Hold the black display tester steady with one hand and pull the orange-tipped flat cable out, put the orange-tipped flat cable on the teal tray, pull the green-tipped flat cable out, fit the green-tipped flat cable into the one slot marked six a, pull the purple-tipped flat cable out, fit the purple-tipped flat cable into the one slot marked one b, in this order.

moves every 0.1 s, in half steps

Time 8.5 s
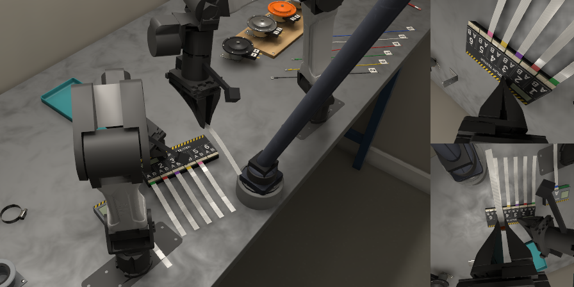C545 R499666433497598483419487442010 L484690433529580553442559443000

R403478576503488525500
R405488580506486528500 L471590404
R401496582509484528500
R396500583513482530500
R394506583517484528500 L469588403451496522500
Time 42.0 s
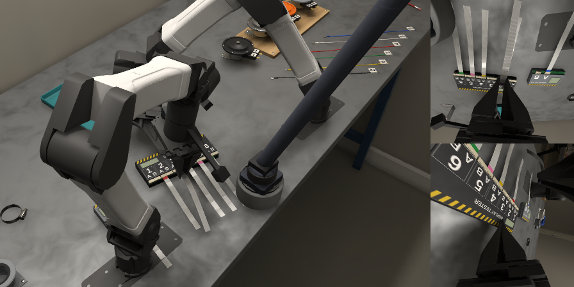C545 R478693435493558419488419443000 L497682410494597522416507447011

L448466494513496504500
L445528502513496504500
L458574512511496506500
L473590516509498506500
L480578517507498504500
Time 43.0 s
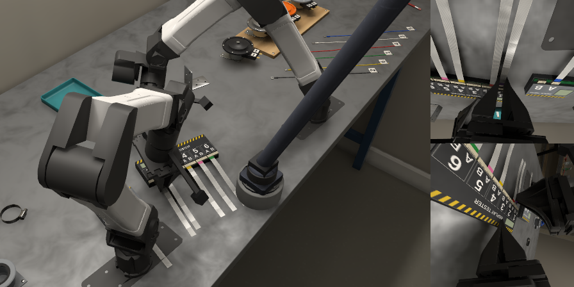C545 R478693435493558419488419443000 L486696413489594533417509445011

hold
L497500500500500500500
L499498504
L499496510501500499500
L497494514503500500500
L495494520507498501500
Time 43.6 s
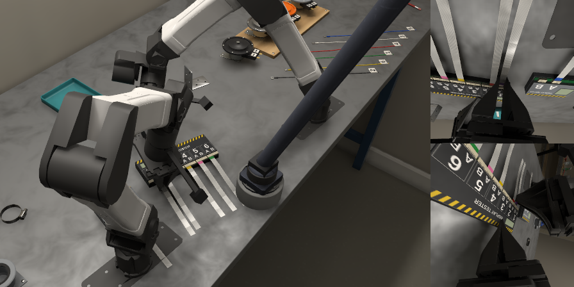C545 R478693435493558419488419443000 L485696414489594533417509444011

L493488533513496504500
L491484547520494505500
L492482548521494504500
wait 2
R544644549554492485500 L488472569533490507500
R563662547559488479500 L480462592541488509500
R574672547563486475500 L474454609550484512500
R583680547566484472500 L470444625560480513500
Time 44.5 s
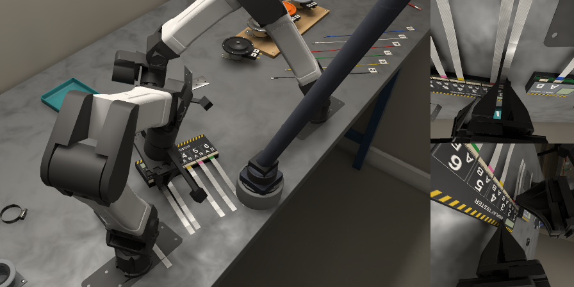C545 R478694435493558419488419443000 L484695414486593533418508444011

R585682547 L466438638564478515500
L466432643567478515500
R581678548566484472500 L471432639
R580678547 L472434635
R574672547562486474500 L480444618555484509500
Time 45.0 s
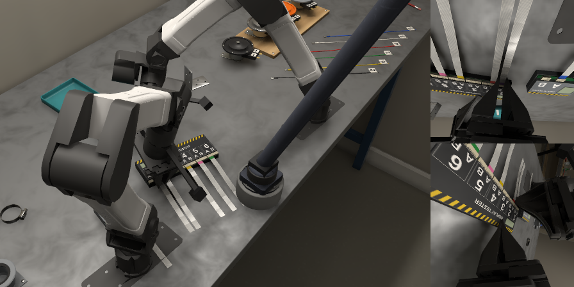C545 R478694434493558419488419443000 L482695416485593534418507443011

R564664549559488477500 L487458596544488507500
R556656549558490481500 L492470574533492504500
R547650549556492482500 L498480551521496501500
R540644548554494485500 L503488531513498498500
R533638549552496487500 L507494510501500496500
R527632549549496489500 L511500489491502494500
R525626549548498491500 L512506470484504493500
R523626551 L509506467484504493500
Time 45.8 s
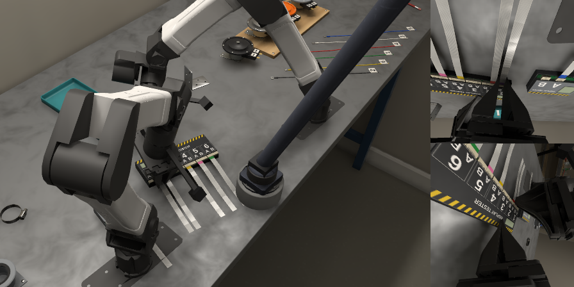C545 R478693435493558419488419443000 L485696415488594533417509445011

L505504472
L501502484491502497500
L500500497497500500500
L500500497499500501500
hold
hold
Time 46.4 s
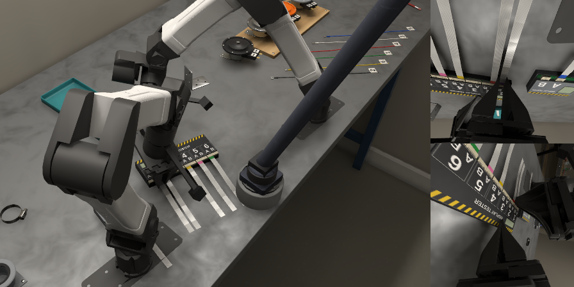C545 R478693435493558419488419443000 L484696415488594533417509444011

L500500500
L499500501500500500510
L499500501500500500504
hold
hold
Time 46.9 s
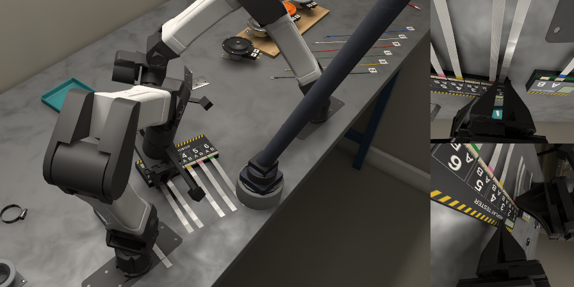C545 R478693435493558419488419443000 L484696415487594533417508444015

L503498503
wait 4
L504498501
L504498501504500499500
L503498500
L504498499504500499500
hold
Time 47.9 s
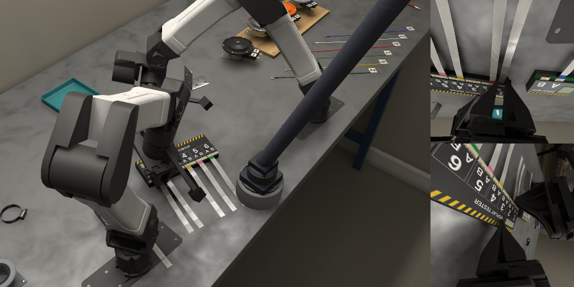C545 R478693435493558419488419443000 L484695415488593534417510444015

hold
L501500501
hold
L501500501503500500494
hold
L500500500501500499496
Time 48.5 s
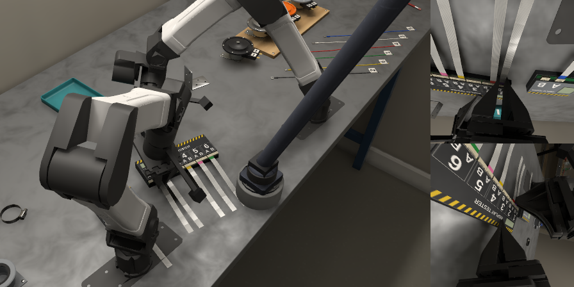C545 R478693435493558419488419443000 L485695415488593535417510445011

hold
L503500500500500500496
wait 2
R532636548551494488500 L496490521511496503500
R543646548554492485500 L492480543523492505500
R552654547556490482500 L489470562533490507500
R561664546561488478500 L485460584543486508500
R573674546563486475500 L484450602552484509500
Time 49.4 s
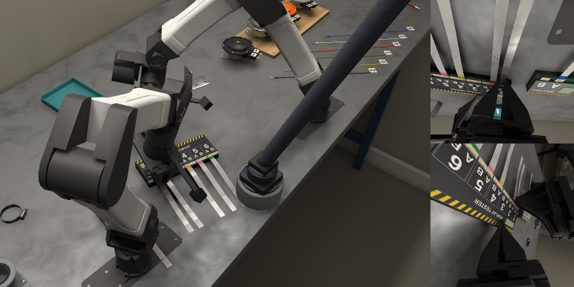C545 R478694435493558419488419443000 L483695415486592536418509443011

R581680546566484472500 L479442619560482511500
R583682547 L478434632567480512500
R583682547 L475428640569478512500
L475426643572478512500
R578678546 L478430640569478512500
R571672547563486475500 L485440622559482508500
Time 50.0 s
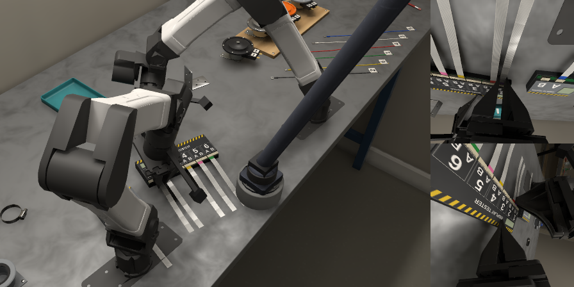C545 R478694434493558419488419443000 L483695415486592536418509443011

R564666549561488478500 L493454599548488505500
R554658547558490481500 L498466576537492502500
R547650549555492484500 L503478554525496500500
R542644549554494485500 L506486531516498498500
R536638549552494487500 L507494510504502496500
R530632549549496489500 L508502489494504494500
R525628549548498491500 L512506470486506495500
R525628549 L509506467484504496500
L504506470486504497500
L501502484493502499500
R525628549 L497498497499500501500
L499498499500500500500
hold
L504498499
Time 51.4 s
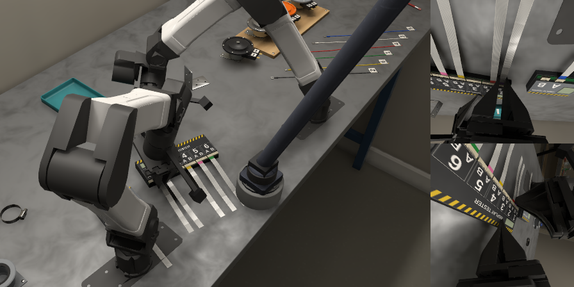C545 R478693435493558419488418443000 L484695415487593536418511444011

hold
R522622546547498492500 L501498499499500499510
R519596535535498492500 L501498499499500499504
R514564522523500494500
R510532507511498494500
R508504497501498496500
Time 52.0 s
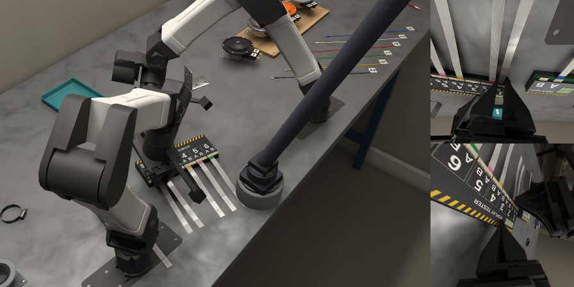C545 R478692434493556418488418445000 L484695415487593535418510444015

R504500499499500496500
hold
hold
R500494500 L506486503
R500480500 L504472501
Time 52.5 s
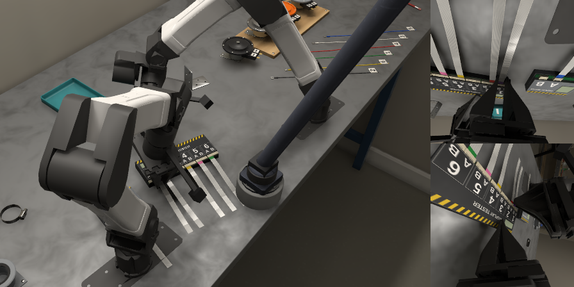C545 R479691434495556417486417446000 L484694415487593535418510444015

R503458500 L500452497
R504436510503500503540 L496436490501502499526
R514418517 L486422480
R523410528 L473418471
R534416539 L463420461
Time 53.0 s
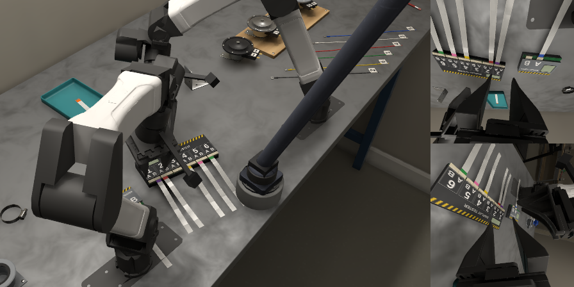C545 R482676438495556418486418445040 L481678411488593536417511445041

R543424545 L458428454
R542434543 L460438455
R533444538499500504500 L464452462501500499500
R522462527 L477470475
R513476515 L487484485
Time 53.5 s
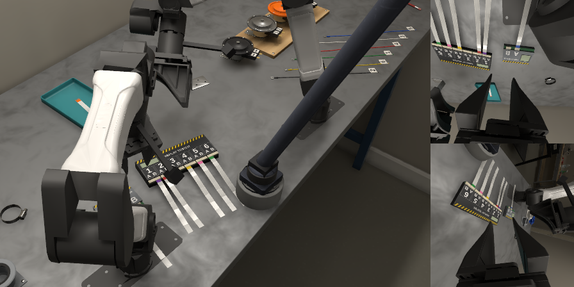C545 R490665446494557418487418444040 L473667403488592536418511444041

R506486506 L496492493
hold
hold
hold
hold
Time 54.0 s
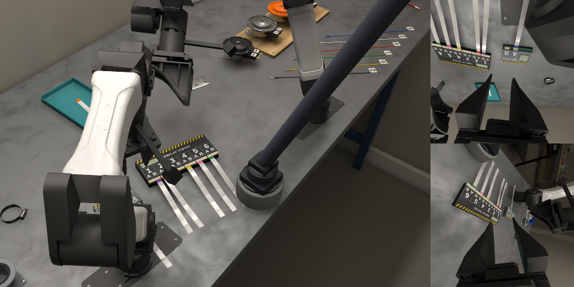C545 R491664447494557418487418444040 L473666402488592536418511444041

hold
hold
hold
hold
hold
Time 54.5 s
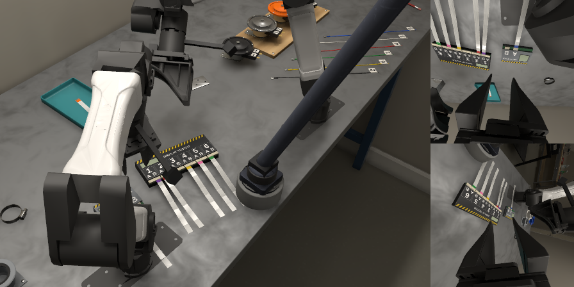C545 R491664447494557418487418444040 L473666402488592536418511444041

done
